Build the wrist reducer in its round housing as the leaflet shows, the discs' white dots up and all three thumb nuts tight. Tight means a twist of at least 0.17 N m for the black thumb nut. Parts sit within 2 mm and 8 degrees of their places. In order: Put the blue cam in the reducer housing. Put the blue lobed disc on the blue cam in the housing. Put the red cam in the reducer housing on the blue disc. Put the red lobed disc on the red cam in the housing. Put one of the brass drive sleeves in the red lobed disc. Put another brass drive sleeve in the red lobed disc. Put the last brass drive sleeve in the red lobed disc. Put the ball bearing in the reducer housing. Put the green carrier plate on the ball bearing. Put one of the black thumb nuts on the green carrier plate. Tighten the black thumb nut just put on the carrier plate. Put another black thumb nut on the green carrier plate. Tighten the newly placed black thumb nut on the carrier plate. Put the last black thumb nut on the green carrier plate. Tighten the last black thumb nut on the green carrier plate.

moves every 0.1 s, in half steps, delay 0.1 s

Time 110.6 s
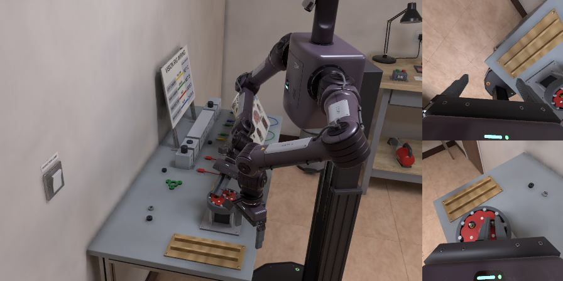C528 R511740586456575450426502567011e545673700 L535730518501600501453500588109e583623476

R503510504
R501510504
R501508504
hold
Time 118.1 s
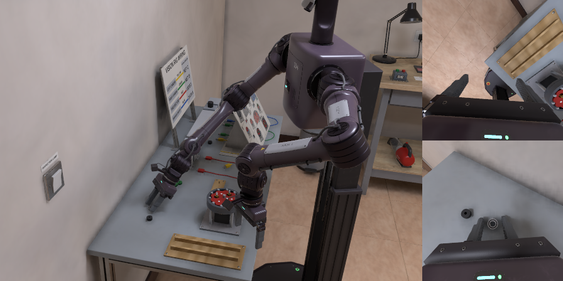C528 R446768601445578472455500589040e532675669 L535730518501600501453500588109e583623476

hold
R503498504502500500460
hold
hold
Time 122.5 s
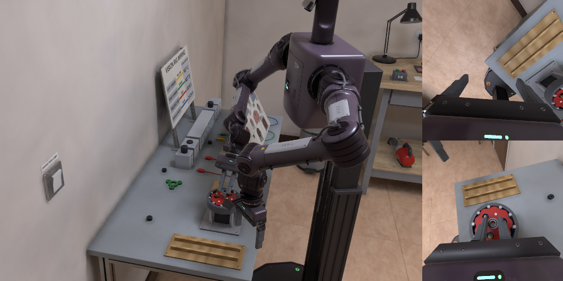C528 R518735584476578443408500539023e543670701 L535730518501600501453500588109e583622476

R503508504
R500510502
R502510502
R502510502
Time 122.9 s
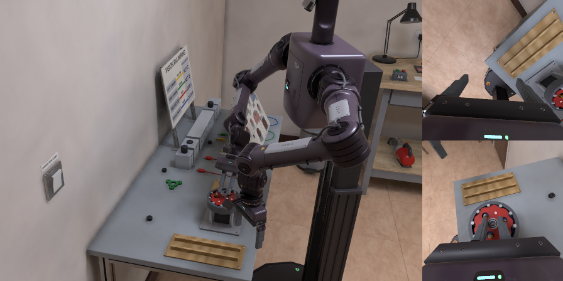C528 R518737584476579444408500539023e543670701 L535730518501600501453500588109e583622476

R502510502
R502508502
R502508502
R502508502
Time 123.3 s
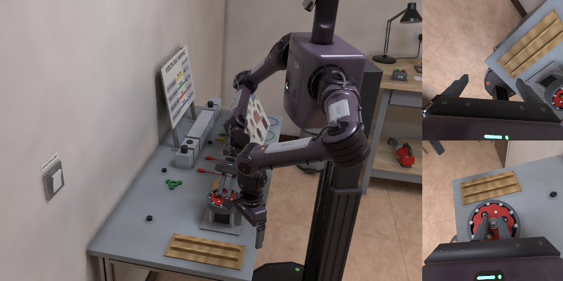C528 R519740584476579444408500539023e543671700 L535730518501600501453500588109e583622476

hold
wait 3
R503500504500500500510
R503500504500500500508
hold
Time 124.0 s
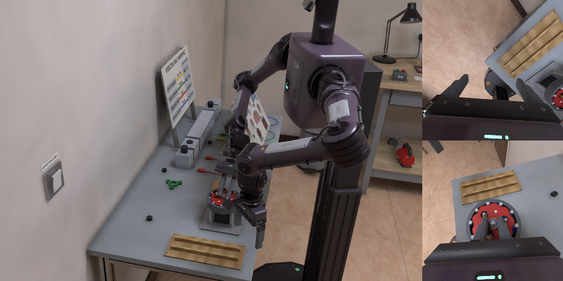C528 R519741584476579443408500539023e544671700 L535730518501600501453500588109e583622476

hold
hold
R500500502
hold
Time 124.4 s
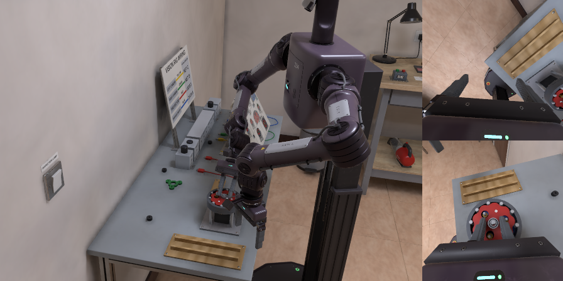C528 R519741584476579444408500539030e544671701 L535730518501600501453500588109e583622476

hold
R498492502
R500484502
R500472502
R499464504500502500540e501496506
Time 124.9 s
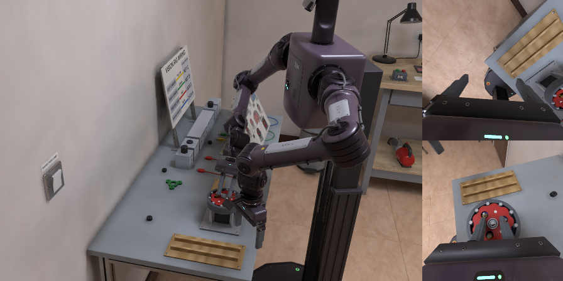C528 R519739585476579444408500539031e543671701 L535730518501600501453500588109e583622476

R488464514498508500540e505494513
R475472531498516500540
R459482551498522500540
R445490563496524503540
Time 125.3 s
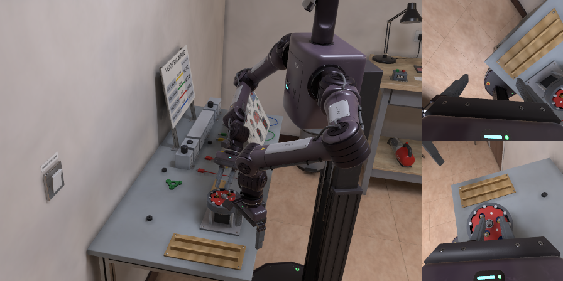C528 R516732588472579445411500545037e544669704 L535730518501600501453500588109e583623476

R439498575496526503540
R432504580496528503527
R430512580496530503500
R430516580496528503500
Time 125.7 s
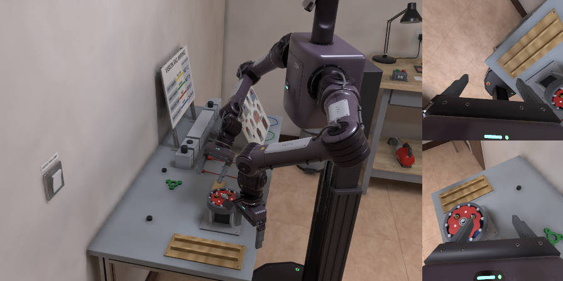C528 R502732603460577450421500562093e548663713 L535730518501600501453500588109e583623476

R432520582498528502500
R432524582498528502500
R434528580498526502500
R436534579498526502500
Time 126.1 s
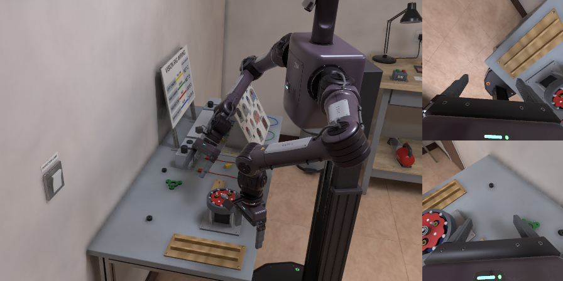C528 R486736621449575458437500577093e551659718 L535730518501600501453500588109e583623476

R437540577499528504500
R440546572499526504500
R449552563498524502500
R459556553498520502500
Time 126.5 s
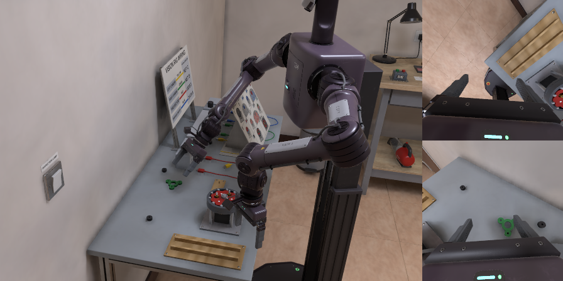C528 R472745638440574468453500588093e552660718 L535730518501600501453500588109e583623476

R476556535500514502500
R489550518500508502500
R497534507
R500518502
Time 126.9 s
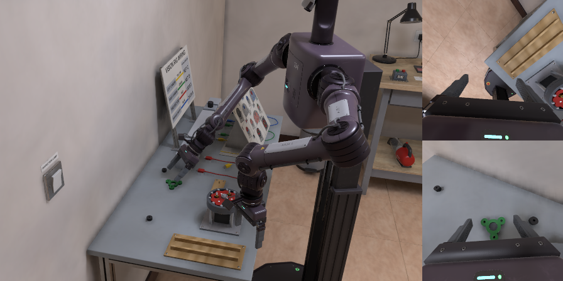C528 R465759646436573475464500593093e552666712 L535730518501600501453500588109e583623476

R502506500
hold
hold
hold
hold
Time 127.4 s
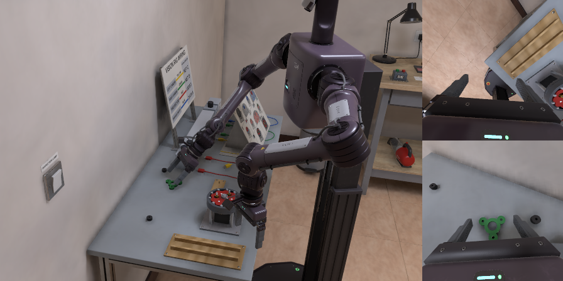C528 R465760646436573475464500593093e552666712 L535730518501600501453500588109e583623476

R495504497
R488510492
R486520490
R488530492
R493528495
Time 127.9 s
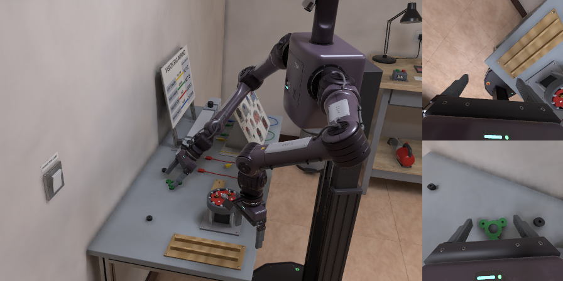C528 R463763645436573475464500593093e550669709 L535730518501600501453500588109e583623476

R500518498
R502508502
hold
hold
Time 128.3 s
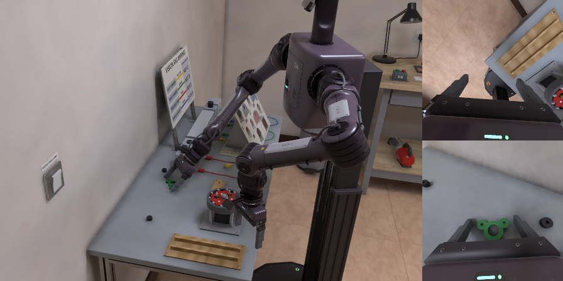C528 R462768644436573475464500593093e549671705 L535730518501600501453500588109e583623476

R500498502500500500460
R500498502500500500460
R500498502500500500460
R502498500
R502498500500500500460
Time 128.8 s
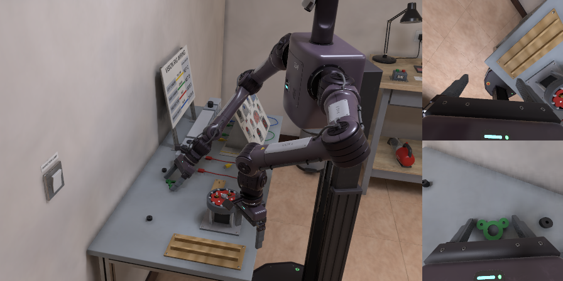C528 R461768644436573475463500593073e549671705 L535730518501600501453500588109e583623476

R502498500500500500490
R502498502500500500490
R502498502500500500490
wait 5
R502492500
R502482500
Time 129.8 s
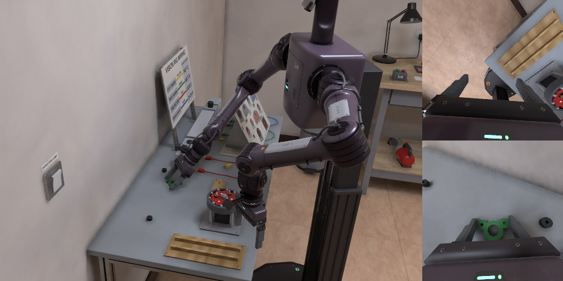C528 R461768644436573475464500593072e549671705 L535730518501600501453500588109e583623476

R504466497500498502500
R509450494500496500500
R522436477500494500500
R534430463500490500500
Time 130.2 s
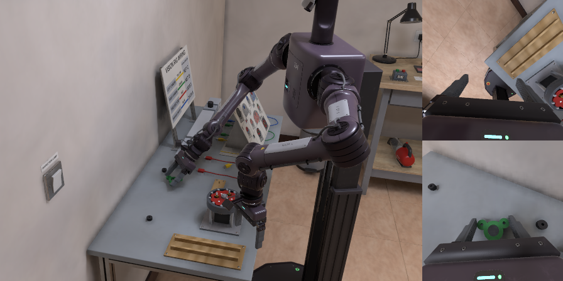C528 R463759643437573474462500592072e550666711 L535730518501600501453500588109e583623476

R546432451500488500500
R552436441498486500500
R559444434498486500500
R562450431500486500500
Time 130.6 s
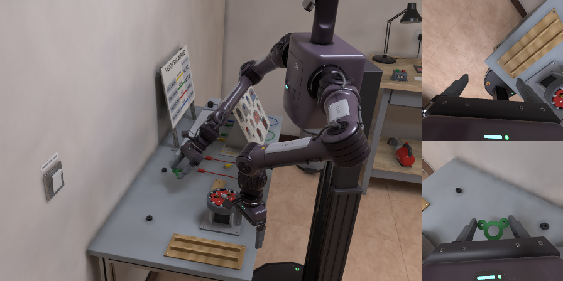C528 R471746633439573469454500589072e551663715 L535730518501600501453500588109e583623476

R564456429500486500500
R566460427500486500500
R568466426500486500500
R569470426500486500500
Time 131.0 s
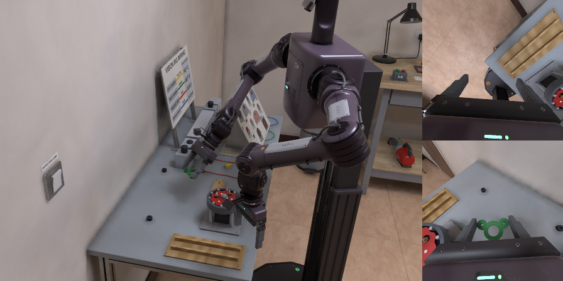C528 R485736617443573463445500584072e551663714 L535730518501600501453500588109e583623476

R569474424500484500500
R569476424498484500500
R569482426498486500500
R568488428500486500500
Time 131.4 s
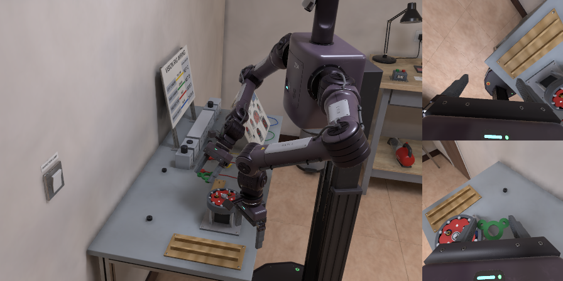C528 R500730600447573456436500577072e550668709 L535730518501600501453500588109e583623476

R559498436500486500500
R551506446498486500500
R536516463498490500500
R521522480
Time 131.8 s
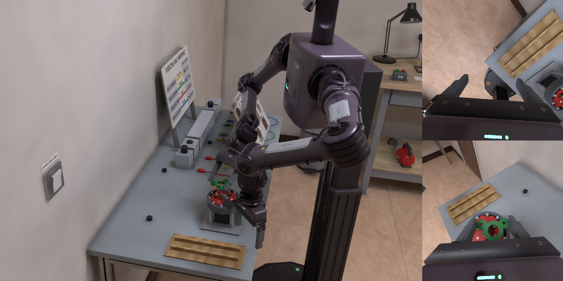C528 R514730584453573450427500569072e548675700 L535730518501600501453500588109e583623476

R509520494500498500500
R504514501
R503508504
hold
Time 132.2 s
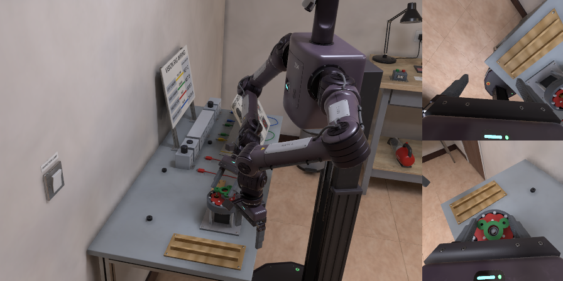C528 R516734582453573449427500568072e548676698 L535730518501600501453500588109e583623476

hold
hold
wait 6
R500500502502500500500
R500504500
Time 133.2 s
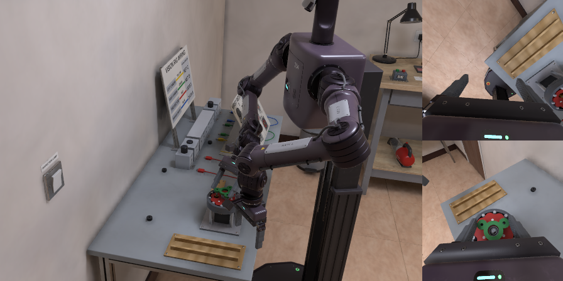C528 R516735582454573450427500568072e548676698 L535730518501600501453500588109e583623476

R502508500
R502510502
R502508502
R502508502
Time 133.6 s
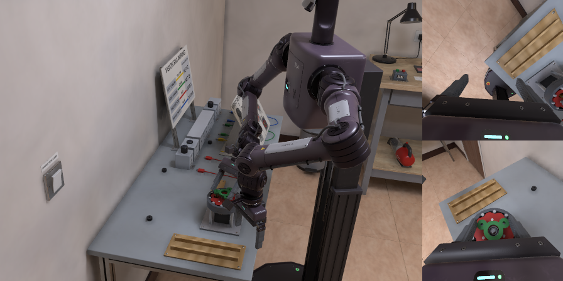C528 R515737582454573450427500568072e548676697 L535730518501600501453500588109e583623476

R502510502
R502510502
R503510504
R503510504
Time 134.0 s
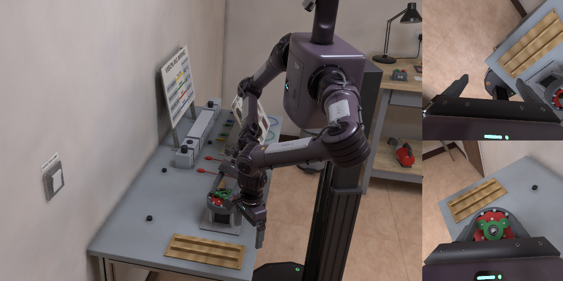C528 R515738582454573450427500568072e548676697 L535730518501600501453500588109e583623476

hold
hold
R503512504
R503512504504498499500
R503516504
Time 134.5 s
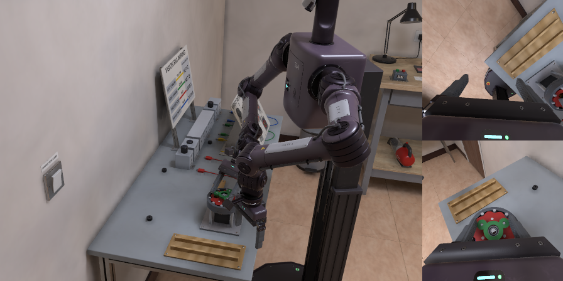C528 R515738582454573449427501568072e548676697 L535730518501600501453500588109e583623476

R502512502
R503512504
hold
hold
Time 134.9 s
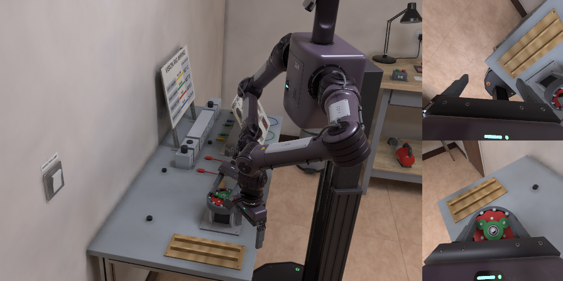C528 R515740582454573450426500568072e548677697 L535730518500600501453500588109e583623476

R500500502500500500500
hold
hold
hold
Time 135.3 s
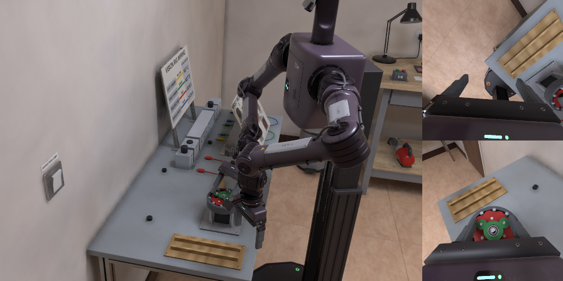C528 R515740582454573450426500568072e548677697 L535730518501600501453500588109e583623476

R502498502
hold
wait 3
R502498502500500500510
hold
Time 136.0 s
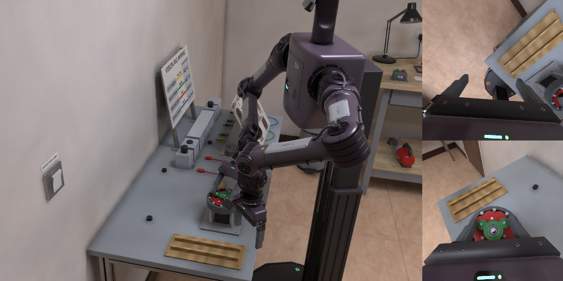C528 R515739582454573450426500568072e548677697 L535730518501600501453500588109e583623476

hold
hold
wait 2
R503500504
R503498506502500500500
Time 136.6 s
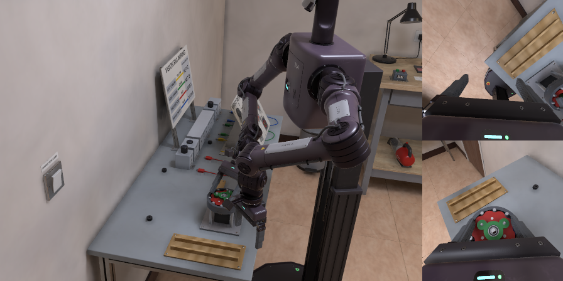C528 R515739582454573450426500568082e548677697 L535730518501600501453500588109e583623476

R501486504
R494474503500498500460
R478472504500496500460
R456476504498496500460
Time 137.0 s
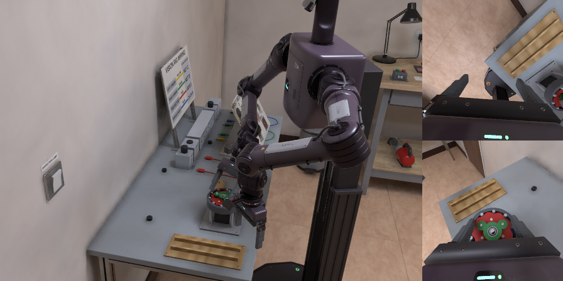C528 R513735582455574450425499566082e547675698 L535730518501600501453500588109e583623476

R434488506498496500500
R420498507498494500468
R410504507496492503500
R404512510496492503500
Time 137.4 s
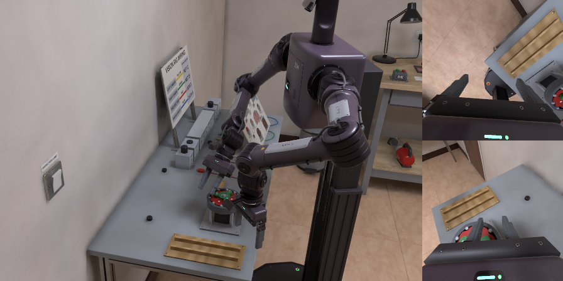C528 R498734583456573447423500564042e544673698 L535730518501600501453500588109e583623476

R404518510498494502500
R406522510498494500500
R406526510496494501500
R408530509496494503500
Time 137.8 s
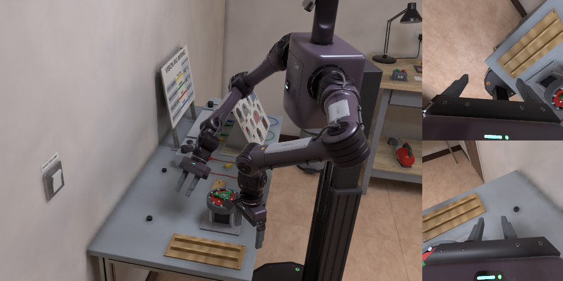C528 R474740585458571443419500559038e536671692 L535730518501600501453500588109e583623476

R410538509498494502500
R414544508498494502500
R428552507498494502500
R443556509498496502500
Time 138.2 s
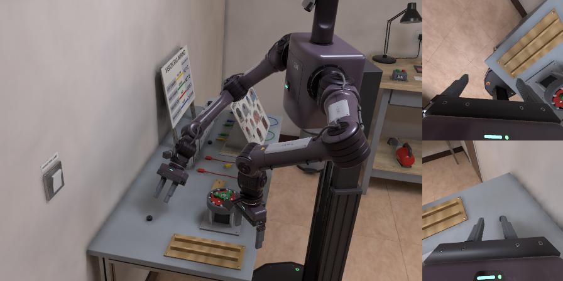C528 R455750586460569440417500555038e530671680 L535730518501600501453500588109e583623476

R465552507
R485546505500498500500
R495532505
R501518504
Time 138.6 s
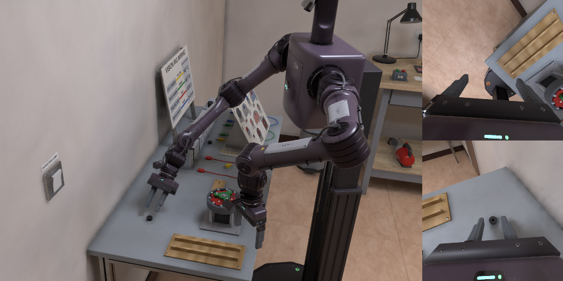C528 R450760587461569439416500554038e528671670 L535730518501600501453500588109e584623476

hold
hold
hold
hold
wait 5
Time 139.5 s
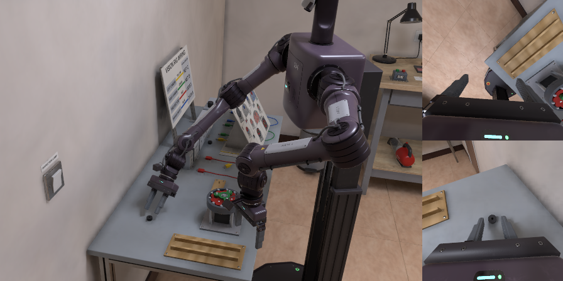C528 R450761587461569439416500554038e528672668 L535730518501600501453500588109e583623476

R499500496498500502500
R496504489
R495514483498502500500
R492520481
R496520489
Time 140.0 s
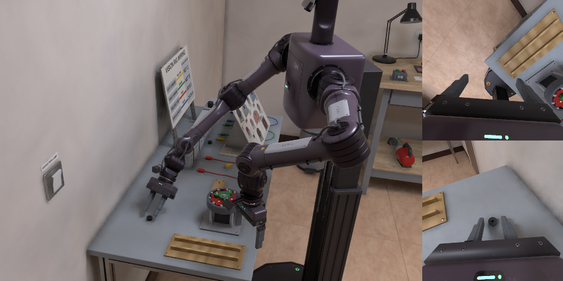C528 R448764584460568439416500555038e528672659 L535730518501600501453500588109e583623476

R500514498498500502500
R503506504
hold
hold
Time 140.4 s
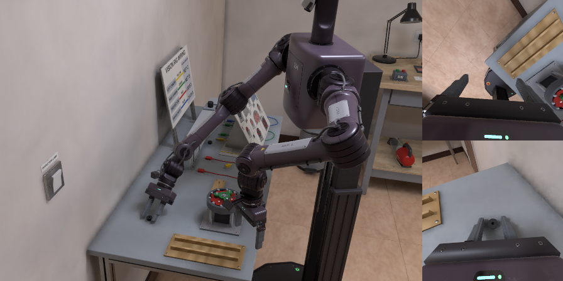C528 R447767582460567438416500554038e528672653 L535730518501600501453500588109e583623476

R503496504500500500462
hold
hold
hold
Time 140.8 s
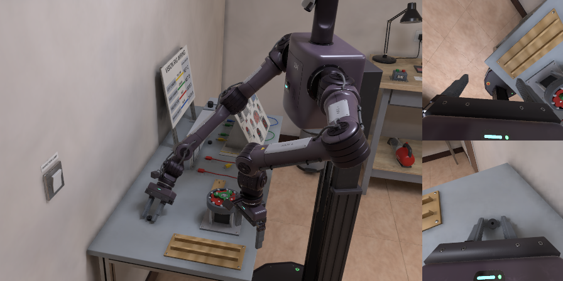C528 R447767583460567438416500554038e528672653 L535730518501600501453500588109e583623476

R505496503
hold
hold
hold
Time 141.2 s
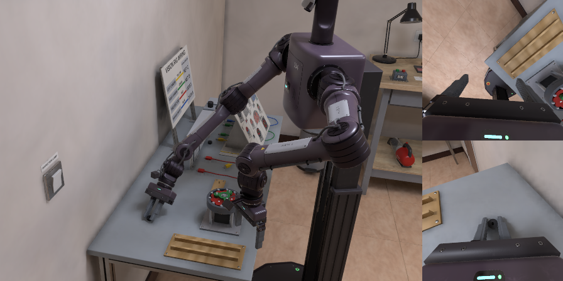C528 R447767583460567438416500554022e528672653 L535730518501600501453500588109e583623476

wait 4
R505496503
R505494503
hold
hold
hold
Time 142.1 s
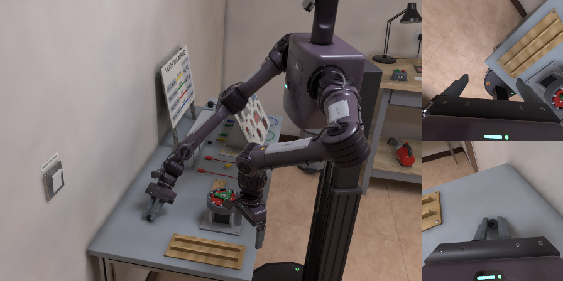C528 R447767583460567438416500554022e528672654 L535730518501600501453500588109e583623476

R504490501
R504480501
R509462504500498500500
R519446503500492500500
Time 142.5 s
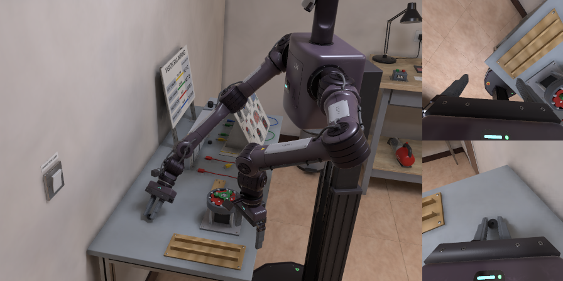C528 R448764582460568438416500554022e528672657 L535730517501600501453500588109e583623476

R537434501500484500500
R556426496500478500500e500488573
R574426494500474500500
R588434492500470500500
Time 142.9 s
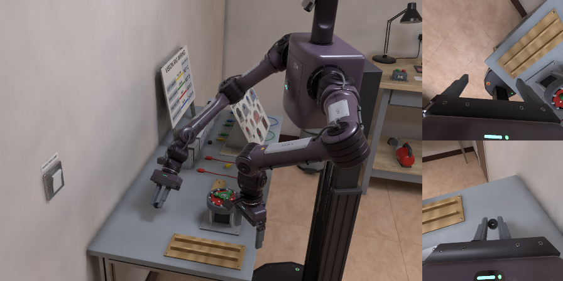C528 R457750582468568434410499544022e528670675 L535730518501600501453500588109e583623476

R596442492500468498500
R600448493498466498500
R604454493498466500500
R606460492500466500500
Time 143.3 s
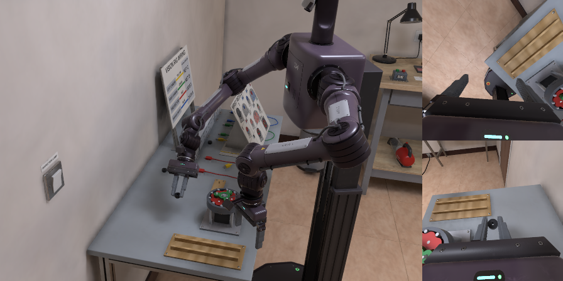C528 R478737580484568428402499521022e529666688 L535730518501600501453500588109e584623476

R608466492500466498500
R611470493500466498500
R611476493500464500500
R603484495500466500500
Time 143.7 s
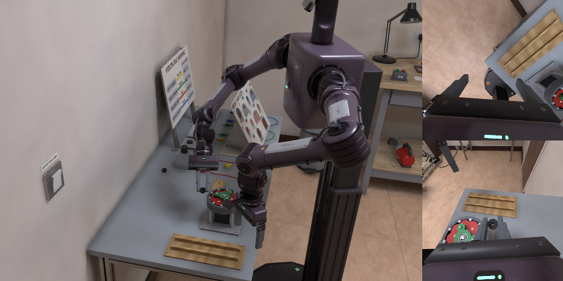C528 R502730578502568427400499496022e530663695 L535730518501600501453500588109e583623476

R591494497500470498500
R573502498500474498500
R551512499500480500500
R529518501500488500500
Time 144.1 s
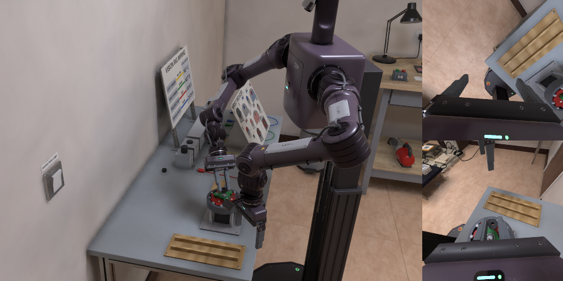C528 R520730577519568429403500474022e530662696 L535730518501600501453500588109e583623476

R514520501
R504514501
R502506502
hold
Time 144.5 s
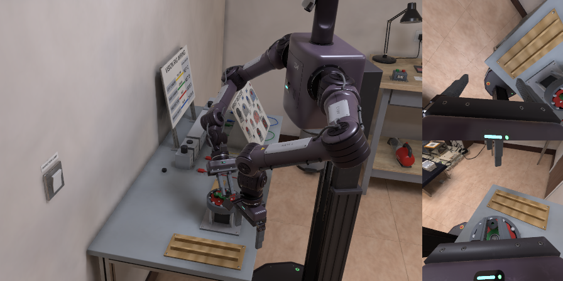C528 R522733577521568430404500471022e530663694 L535730518501600501453500588109e583623476

hold
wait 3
R498502502
hold
hold
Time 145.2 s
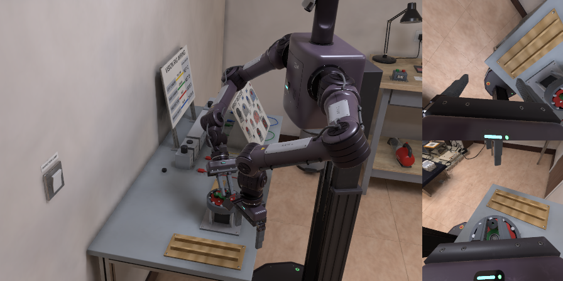C528 R522734577521568430404500471022e530664694 L535730518501600501453500588109e583623476

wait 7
R503500504498500500500
R503502504
R503506504
R502506502
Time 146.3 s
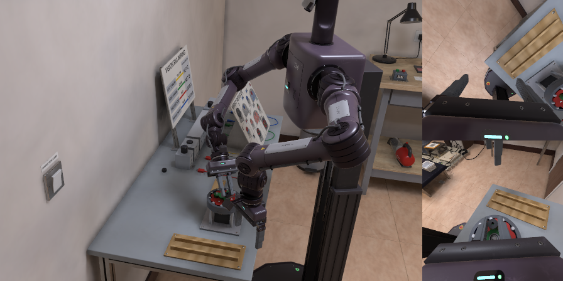C528 R522734577521568429404500471022e531664694 L535730518501600501453500588109e583623476

R502506502
R500506502
hold
hold
